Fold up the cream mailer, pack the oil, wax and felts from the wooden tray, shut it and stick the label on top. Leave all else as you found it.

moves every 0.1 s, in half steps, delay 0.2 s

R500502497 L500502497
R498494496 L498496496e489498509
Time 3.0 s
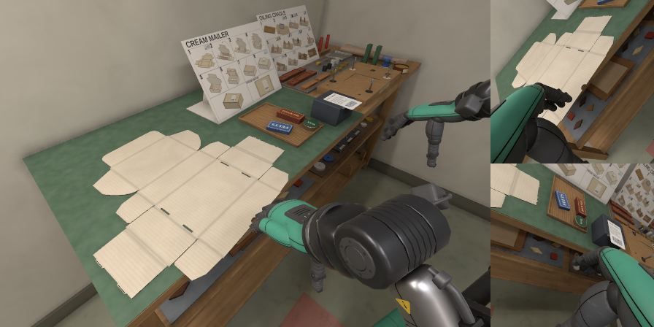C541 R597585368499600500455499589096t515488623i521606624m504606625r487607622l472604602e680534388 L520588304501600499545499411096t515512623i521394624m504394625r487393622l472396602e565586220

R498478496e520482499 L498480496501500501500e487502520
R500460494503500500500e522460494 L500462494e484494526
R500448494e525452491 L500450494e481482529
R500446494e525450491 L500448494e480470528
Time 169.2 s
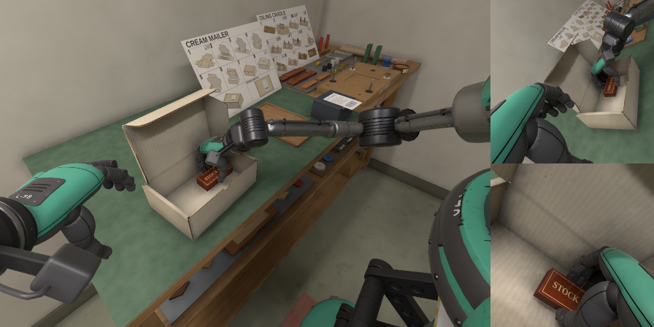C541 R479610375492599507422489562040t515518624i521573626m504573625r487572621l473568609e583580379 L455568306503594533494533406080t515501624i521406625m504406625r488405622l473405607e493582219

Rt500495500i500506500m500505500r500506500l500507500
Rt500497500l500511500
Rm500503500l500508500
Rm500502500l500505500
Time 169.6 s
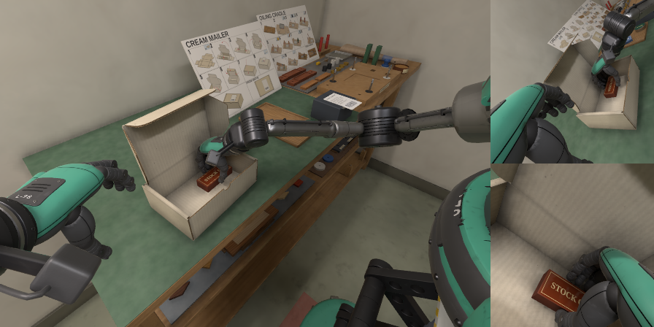C541 R479610375492599507422489562046t515515624i521576626m504577625r487576621l473573609e583580380 L455568306503594533494533406080t515501624i521406625m504406625r488405622l473405607e493582219

hold
hold
hold
R501472499e495484511
R507438496
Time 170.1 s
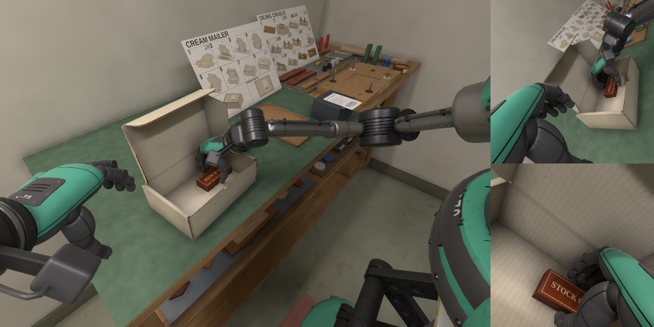C541 R479610375492599507422489562051t515514624i521580626m504580625r487580621l473582609e583580380 L455568306503594533494533406080t515501624i521406625m504406625r488405622l473405607e493582219

R518408487
R535402480499498499500
R562422489499490499500m500499500
R588454503500482497500
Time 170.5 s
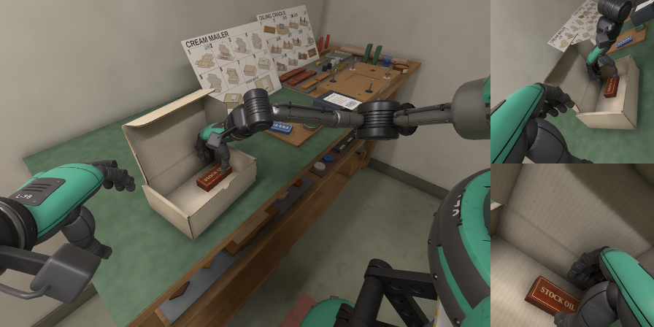C541 R481596373491599507422489562051t515514624i521580626m504580625r487580621l473583609e582577382 L455568306503594533494533406080t515501624i521406625m504406625r488405622l473405607e493582219

R610486518500476497500
R620502527498474496500r500501500e627484545
R616508540498472493500m500501500
R608508554500470494500t500499500i500501500l499501500
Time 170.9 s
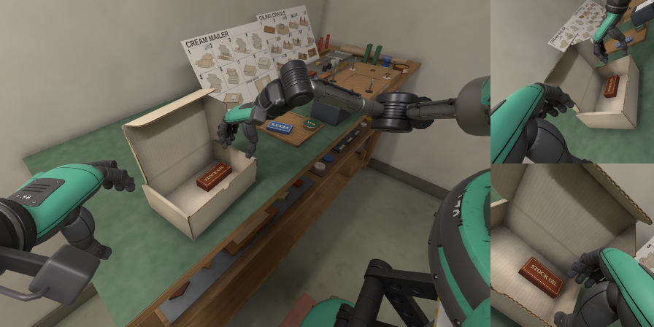C541 R499588374491599506415490552051t515514624i521580626m504579625r487580621l473583609e594575388 L455568306503594533494533406080t515501624i521406625m504406625r488405622l473405607e493582219

R596508570498470496500
R586508586498472496500t500498500i500502500m500501500r500502500
R578506598498474496500t500499500m500501500l500501500
R574506605498474496500t500499500m500502500
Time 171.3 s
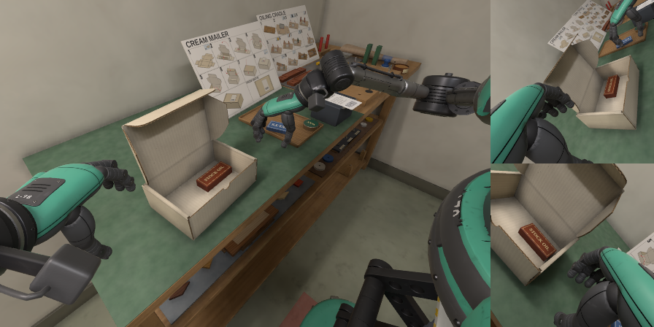C541 R520589386494600504406493533052t515513624i521580626m504580625r487580621l472583609e623567395 L455568306503594533494533406080t515501624i521406625m504406625r488405622l473405607e493582219

R573506607498474496500t500499500l500501500
R573506607498474496500t500498500i500501500r501501500l500501500
R571506605500474497500m500501500
R571506605500474497500t500498500i500502500m500502500r500502500l500501500
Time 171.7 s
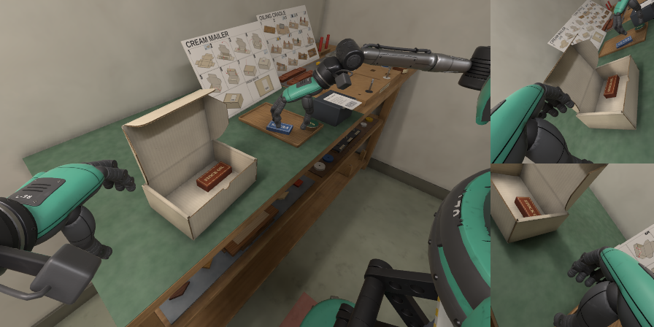C541 R536589407496600502401496515055t515512624i521582626m504582625r487582621l472585609e644550394 L455568306503594533494533406080t515501624i521406625m504406625r488405622l473405607e493582219

R573506604498474496500l500501500
R571508602498474496500l500501500
R564518590500476497500r500501500
R553530575500478497500
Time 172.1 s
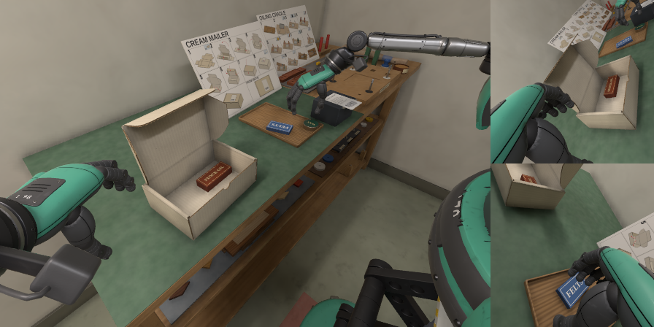C541 R551590428498600500400498497059t515510624i522583626m504584625r487584621l472586609e650540392 L455568306503594533494533406080t515501624i521406625m504406625r488405622l473405607e493582219

R533552547500486497500
R515564522
R504550504501498499500
hold
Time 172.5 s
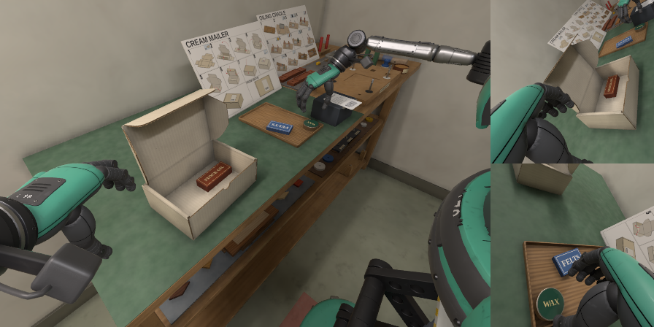C541 R561597441499600499401499485059t515510624i522584626m504584625r487585621l472586609e647547393 L455568306503594533494533406080t515501624i521406625m504406625r488405622l473405607e493582219

hold
hold
hold
R499522499
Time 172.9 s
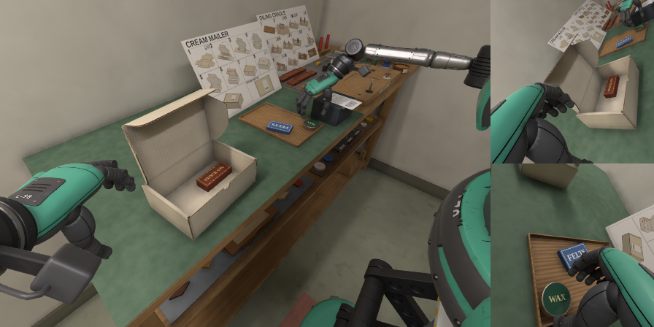C541 R561601441500600500401500484059t515510624i522584626m504584625r487585621l472586609e646549393 L455567306503594533494533406080t515501624i521406625m504406625r488405622l473405607e493582219

R497540497e497504500
R498548496
R499538499
R500532497
R500522500
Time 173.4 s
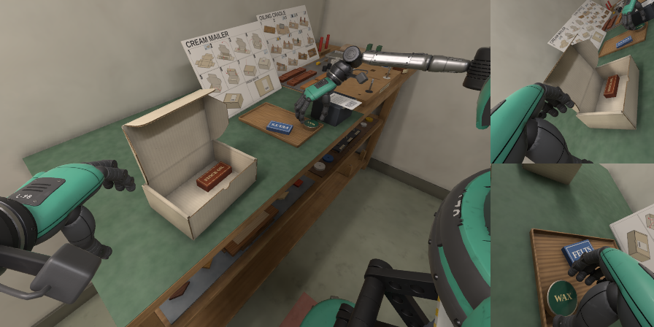C541 R560607441500600500401500484059t515510624i522584626m504584625r487585621l472586609e646550393 L455567306503594533494533406080t515501624i521406625m504406625r488405622l473405607e493582219

R500518500
Rt500503500i499498500m500497500r500497500l500497500
Rt500505500i499495500m500495500r500495500l500495500
Rm500495500r500495500l500495500
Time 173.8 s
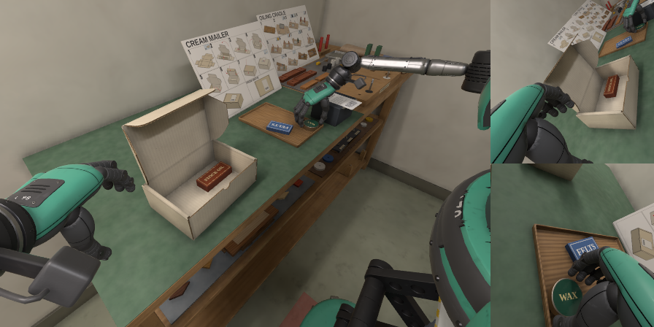C541 R560610441500600501401500485060t515509624i522584626m504584625r487585621l472586609e645551393 L455567306503594533494533406080t515501624i521406625m504406625r488405622l473405607e493582219

Rt500506500i500495500m500495500r500495500l500495500
Ri500495500m500495500r500495500l500495500
Ri500494500m500495500r500495500l500495500
Rt500501500i500494500m500495500r500495500l500495500
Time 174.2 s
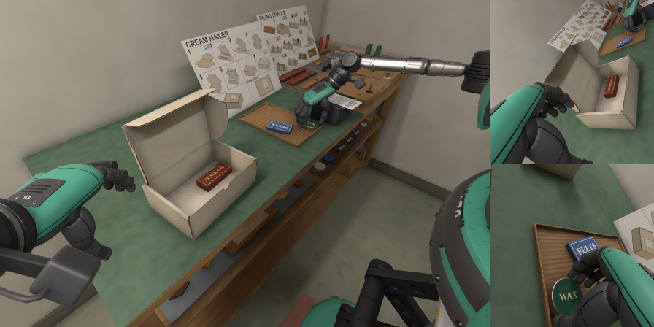C541 R560610441501600501401501485053t516510624i521578626m504578625r487579621l472580609e645551393 L455568306503594533494533406080t515501624i521406625m504406625r488405622l473405607e493582219

Rt500505500i500498499m500500499r500495500l500496500
Rt500510500i500497499m500500499
Rt500515499i500496499m500499499
hold
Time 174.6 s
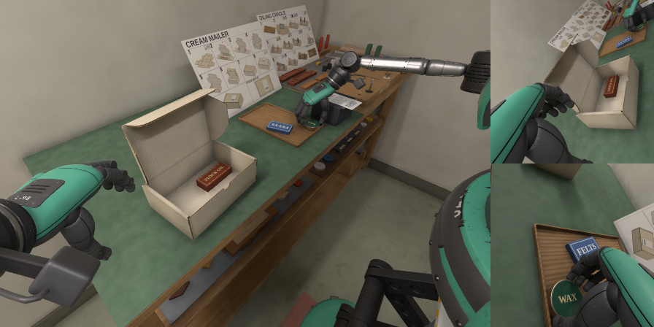C541 R560610441501600501401501485051t516509624i521574625m504575625r487572621l473573609e645551393 L455568306503594533494533406080t515501624i521406625m504406625r488405622l473405607e493582219

Rt500515499i500494499m500497500r500499500l500499500
Rm500496500
Rr500499500l500499500
Rl500499500
hold
R500512500
R499508501t501511499i500495499m500497499
R497506500t500504500i500498500m500499500
R496502499t500499500i500501500m500501500r500501500l500501500
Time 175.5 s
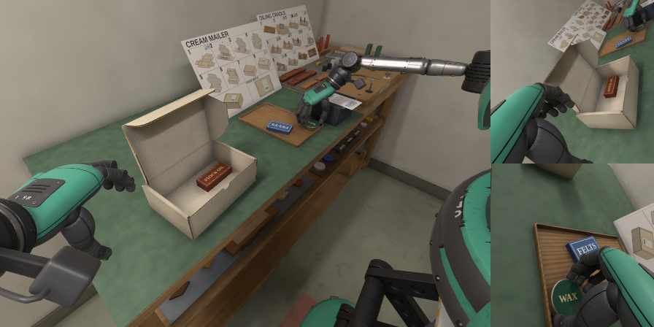C541 R560610441501600501401501485049t515511624i521575625m504575625r488569621l473571609e645551393 L455567306503594533494533406080t515501624i521406625m504406625r488405622l473405607e493582219

R494502497t500499500i500502500m500502500r500502500l500502500
R491504497t500498500i500502500m500502500r500503500l500503500
R491506497t500498500i500503500m500503500r500503500l500503500
R493510496t500495500i500507500m500507500r500507500l500507500
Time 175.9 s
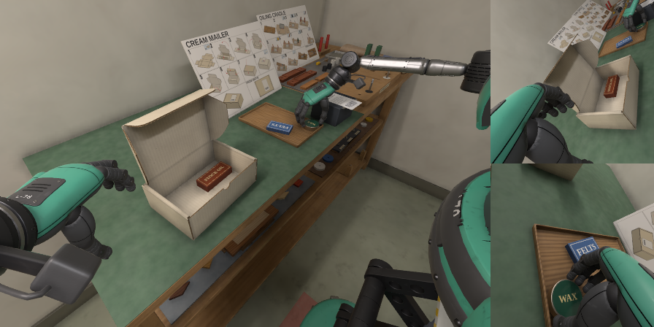C541 R560610441500600500401500484052t515509624i521576625m504576625r488570621l473572609e645551393 L455568306503594533494533406080t515501624i521406625m504406625r488405622l473405607e493582219

R496512499t500497500i500508500m500508500r500512500l500511500
R499512499t500499500r500511500l500511500
R499510499t500501500i500502500
hold
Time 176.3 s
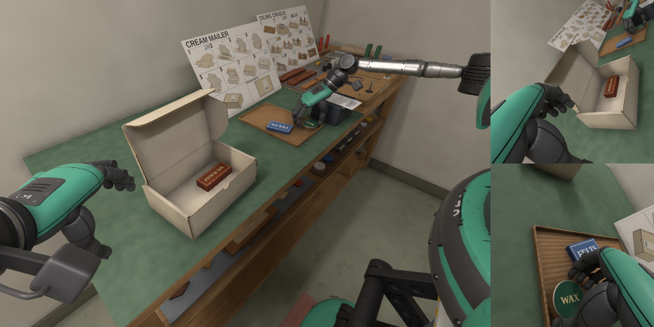C541 R558612440500600500401500484062t515506624i521583625m504583625r487579621l473581610e644553393 L455567306503594533494533406080t515501624i521406625m504406625r488405622l473405607e493582219

hold
Rt500505500i500497500m500497500r500497500l500498500
Rt500507500i500495500m500495500r500495500l500496500
Rt500507500i500495500r500495500l500496500
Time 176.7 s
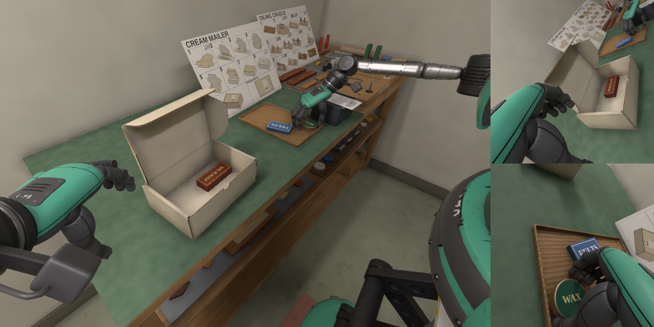C541 R558613440500600500401500484064t515506624i521585625m504585625r487585621l473588609e644553393 L455567306503594533494533406080t515501624i521406625m504406625r488405622l473405607e493582219

Rt500506500i500495500m500495500r500495500l500496500
Ri500495500m500495500r500495500l500496500
Rt500499500i500495500m501500500r500495500l500496500
Rt500503500i500499500l500495500
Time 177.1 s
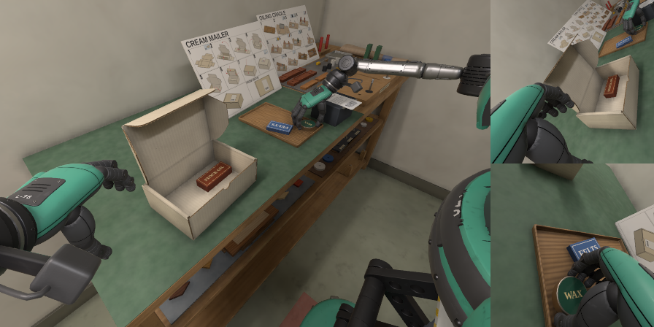C541 R558613440500600500401500484052t515513624i521580625m504580625r487579621l473582609e644553393 L455567306503594533494533406080t515501624i521406625m504406625r488405622l473405607e493582219

Rt500509500i500498500m500499500
Rt501514499i500496500m500497500
Rt501512499
Rt501512499i500492499m500495499r500498500l499498500
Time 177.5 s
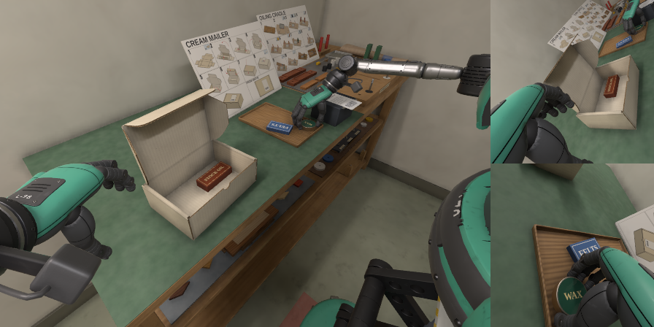C541 R558612440500600500401500484050t515514624i521578626m504580625r488575621l473576609e644553393 L455567306503594533494533406080t515501624i521406625m504406625r488405622l473405607e493582219

Rm500494499
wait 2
R500480500
R496454496500498500500
R483424486501492501500
R469412471500486500500
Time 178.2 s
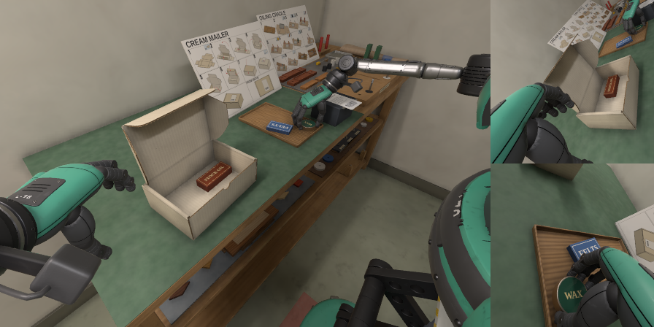C541 R558612440500600500401500484049t515515625i522578626m504579625r488573621l472574609e644553393 L455568306503594533494533406080t515501624i521406625m504406625r488405622l473405607e493582219

R459416456500484500500
R451432441500482500500
R445456424500482500500
R439476410500482500500
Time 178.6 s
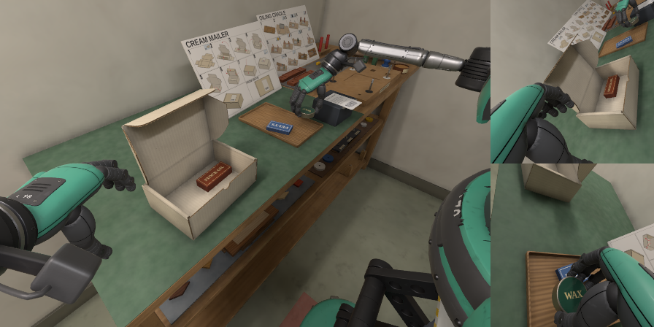C541 R553595435500600500403500477049t515515625i522578626m504579625r488573621l472574609e642551394 L455567306503594533494533406080t515501624i521406625m504406625r488405622l473405607e493582219

R436492402499482501500
R434500397499482501500
R434502397500482500500 L500502500
R434502397500482500500e448526506
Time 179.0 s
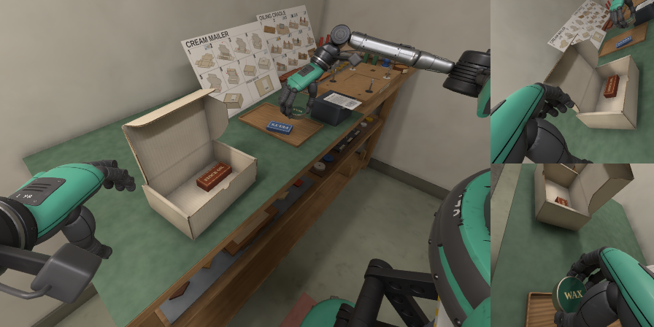C541 R540588418500600501407500464049t515515625i522578626m504579625r488573621l472574609e637554396 L455568306503594533494533406080t515501624i521406625m504406625r488405622l473405607e493582219

R436502396499482501500
R434502397499482501500
R432502400499482501500
R428502405500484500500
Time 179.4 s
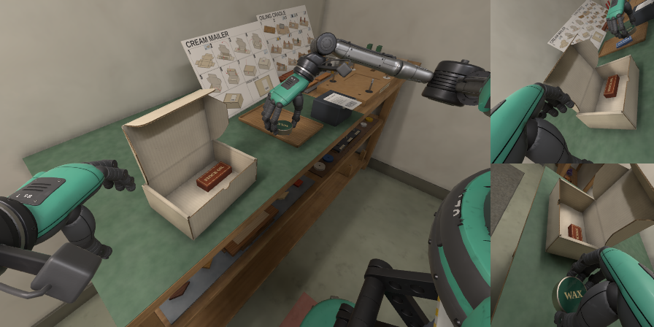C541 R527589397500600501412500453049t515515625i522578626m504579625r488573621l472574609e626560397 L455568306503594533494533406080t515501624i521406625m504406625r488405622l473405607e493582219

R421504412500486500500
R414504419500486500500
R407506427499486501500
R402508432499488501500
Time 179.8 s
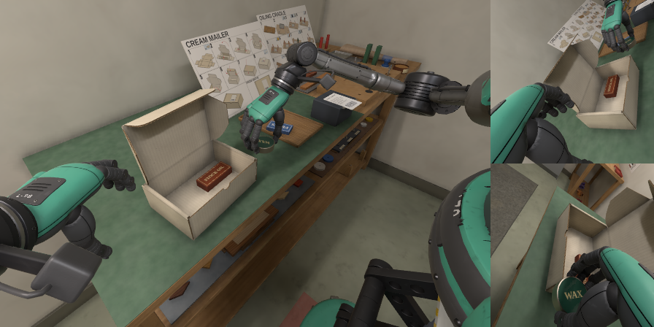C541 R511589377500600500418500443049t515515625i522578626m504579625r488573621l472574609e609566395 L455567306503594533494533406080t515501624i521406625m504406625r488405622l473405607e493582219

R399508435500490503500
R403508439501490501500t500512498i499493499
R438506461
R475504485
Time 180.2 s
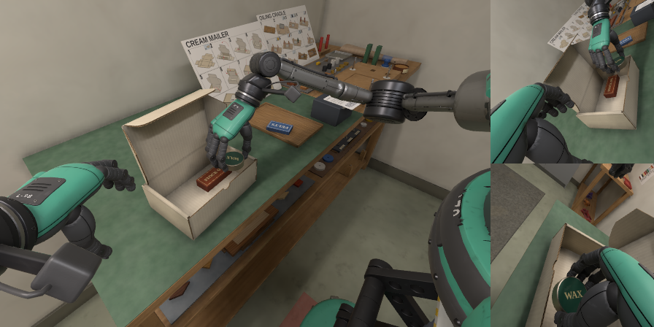C541 R491590363500600500423500436049t515515625i522578626m504579625r488573621l472574609e587568389 L455568306503594533494533406080t515501624i521406625m504406625r488405622l473405607e493582219

hold
hold
hold
hold
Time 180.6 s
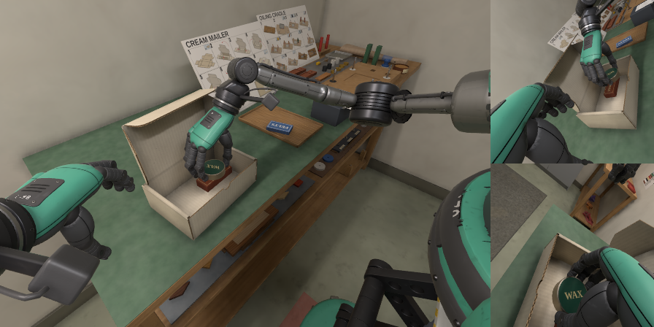C541 R483591358500600501425501434049t515515624i521578625m504579625r487573622l472574609e578567385 L455568306503594533494533406080t515501624i521406625m504406625r488405622l473405607e493582219

R499532499
R500564497
R500582497e514524494
R500576497
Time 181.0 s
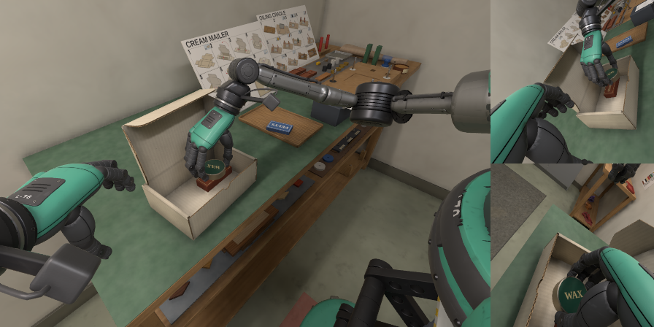C541 R483592358500600501425500434049t515515624i521578625m504579625r487573622l472574609e579568385 L455568306503594533494533406080t515501624i521406625m504406625r488405622l473405607e493582219

R499562499
R500546497499500501500
R501532499
R500524500t500509499i499495499m501496499
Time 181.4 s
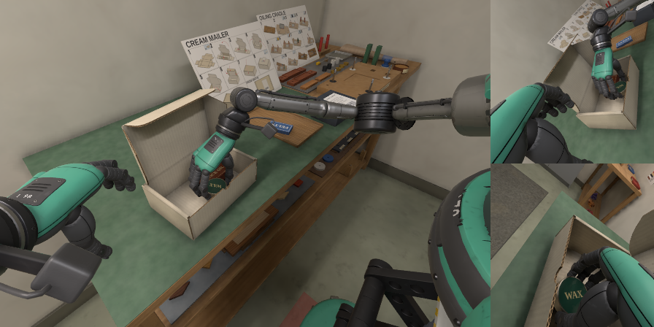C541 R483607358500600500425500434049t515515624i521578625m504579625r487573622l472574609e581573384 L455568306503594533494533406080t515501624i521406625m504406625r488405622l473405607e493582219

R500516500t500503500i500498500m500499500
Rt500499500i500501500m500501500r500501500l500501500
Rt500499500i500501500m500501500r500502500l500502500
Rt500499500i500502500m500502500r500503500l500503500
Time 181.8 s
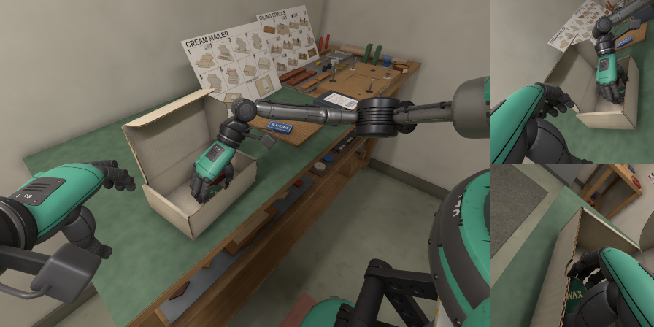C541 R483613358500600500425500434050t515514624i521578625m504579625r487573622l472574609e582575383 L455567306503594533494533406080t515501624i521406625m504406625r488405622l473405607e493582219

Rt500498500i500502500m500503500r500503500l500503500
Rt500495500i500506500m500505500r500507500l500507500
Rt500494500i500506500m500505500r500511500l500512500
Rt500496500m500503500
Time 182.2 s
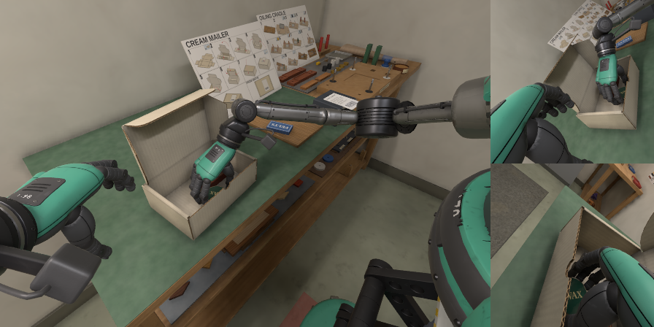C541 R483613357500600500425500434054t515512624i521580626m504582625r487576622l472577609e582575383 L455568306503594533494533406080t515501624i521406625m504406625r488405622l473405607e493582219

Ri500502500
hold
hold
hold
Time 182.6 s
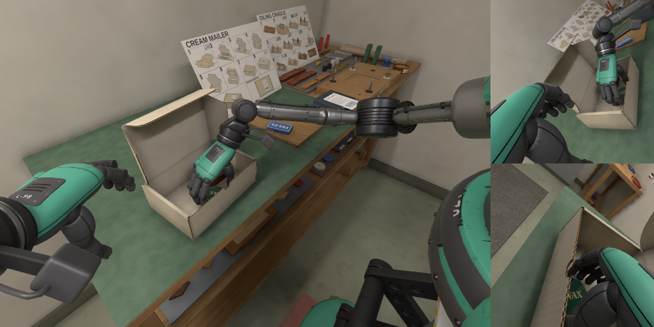C541 R483613357500600500425500434065t515507624i521586626m504586625r487587622l472589609e582575383 L455568306503594533494533406080t515501624i521406625m504406625r488405622l473405607e493582219

R501472501
R503440500
R504410498
R511404497501504499500
R529420510501518499500
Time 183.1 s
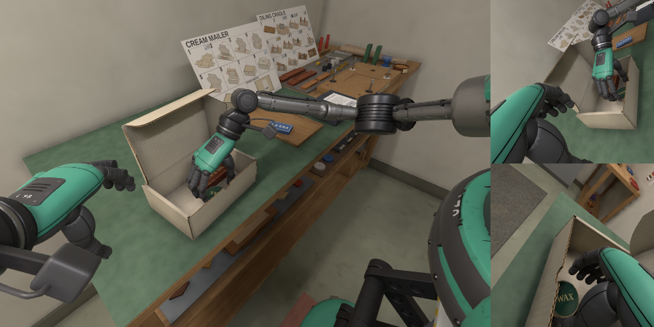C541 R483605357499600500425499434065t515507624i521586626m504586625r487587622l472589609e581573384 L455568306503594533494533406080t515501624i521406625m504406625r488405622l473405607e493582219

R548450528500536500500
R565478542499550499500
R574492550499558499500
R575500551499560499500
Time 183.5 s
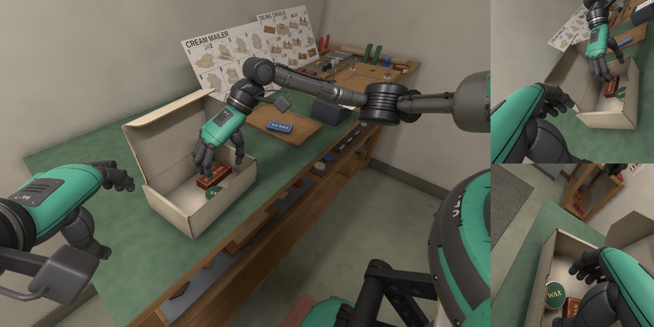C541 R490590361499600501415500447065t515507624i521586626m504586625r487587622l472589609e585569388 L455568306503594533494533406080t515501624i521406625m504406625r488405622l473405607e493582219

R571502550499558499500e590488524
R562502550499558499500
R557502553500558500500
R550504558500560497500
